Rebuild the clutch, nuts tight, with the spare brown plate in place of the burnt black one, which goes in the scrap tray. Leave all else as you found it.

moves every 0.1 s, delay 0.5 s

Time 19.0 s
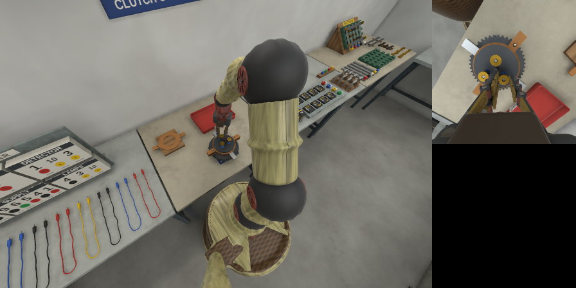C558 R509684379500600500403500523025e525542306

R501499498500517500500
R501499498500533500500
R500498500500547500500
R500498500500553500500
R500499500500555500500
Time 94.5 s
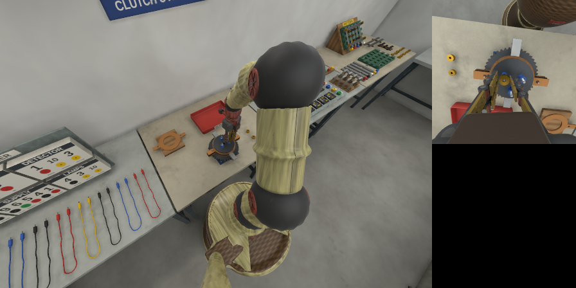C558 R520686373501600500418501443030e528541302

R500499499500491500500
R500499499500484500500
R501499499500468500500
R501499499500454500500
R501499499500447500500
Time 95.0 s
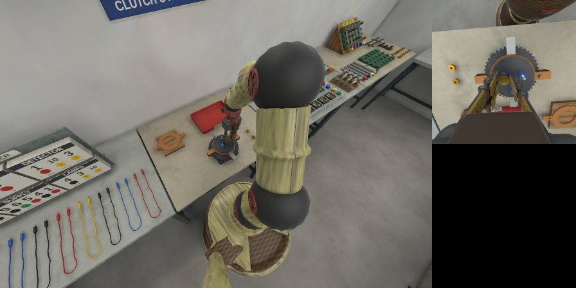C558 R520686373500600500416500446030e529541301

R501499499500445501490
R501499499500445501500
R501499499500445500500
R500499500500445500500
R500499500500445500500
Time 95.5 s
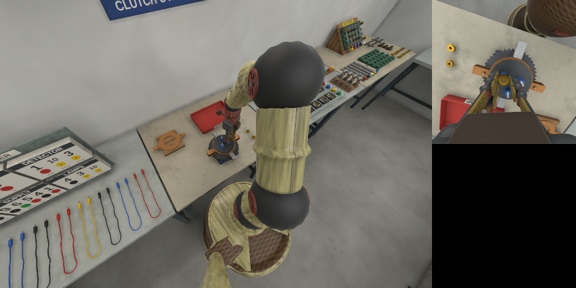C558 R520686373501600500457500410025e529541302

R500499500500445500500
R500499500500445500500
R500499500500445500500
R500499500500445500500
R500499500500446501500
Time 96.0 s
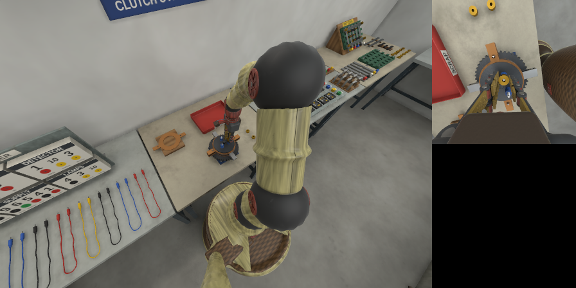C558 R520686373500600500554500416025e529541301

R500499500500446501500
R500499500500445500500
R499499499500445500500
R499499499500445500500
R499499499500445501500
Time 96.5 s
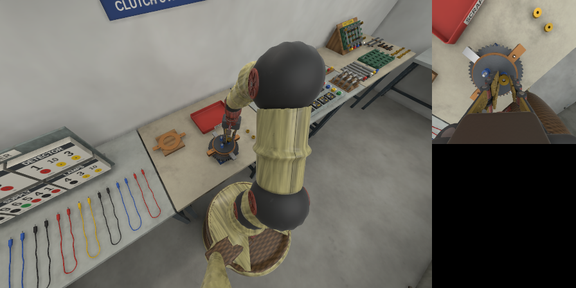C558 R520686373500600501600500501025e529541302

R499499499500445501500
R499499499500445500500
R499499499500445500500
R499499499500445500500
R500499499499445500500
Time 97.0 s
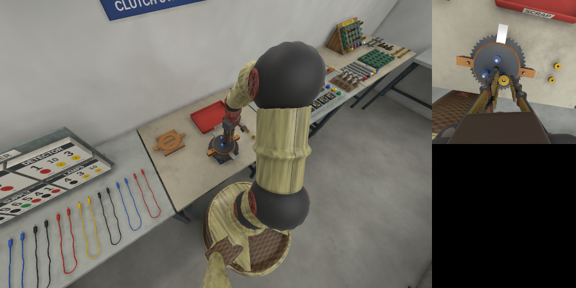C558 R520686373500600500552500585025e528541301

R500499498499445500500
R500499498500445500500
R500499498500449500500
R500499498500468500500
R500499498500488500500
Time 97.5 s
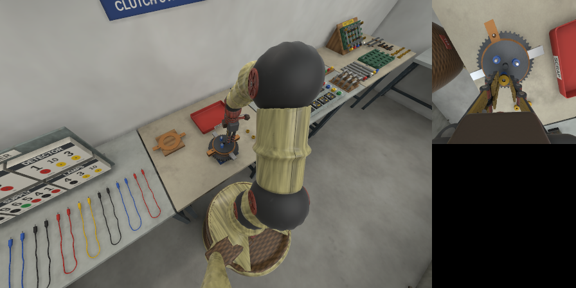C558 R520686373500600500465500594025e528541301

hold
hold
R500499499500502500510
R500499499500504500505
R500499499500509500500
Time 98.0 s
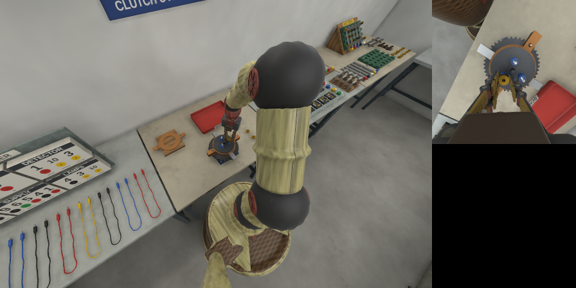C558 R520686373501600500405500532025e528541301

R500499499500516500500
R501498499500532500500
R501498499500547500500
R500498499500553500500
R500498499500554500500
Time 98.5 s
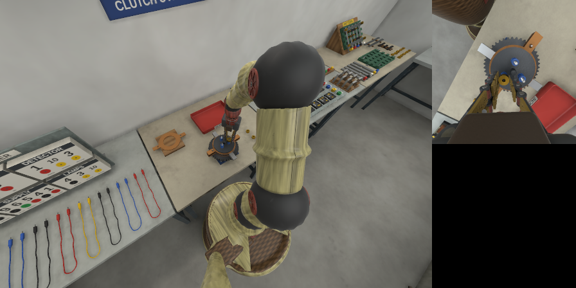C558 R520686373501600500406501535027e528541301

R500499499500555500500
R500499499500555500500
R500499499500555500500
R501498499500555499500
R501498499500555499500
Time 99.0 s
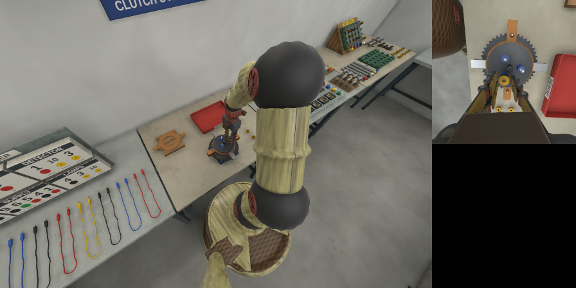C558 R520686373500600499453501588030e529541301

R500498499500554500500
R500499499500554500500
R500499499500555500500
R500499499500555500500
R500498499500555500500
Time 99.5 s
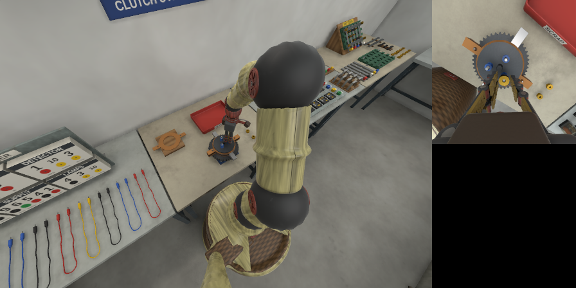C558 R520686373500600500550500586030e529541301

R501498499500555499500
R501498499500555499500
R500499499500554500500
R500499499500554500500
R500499498500555500500
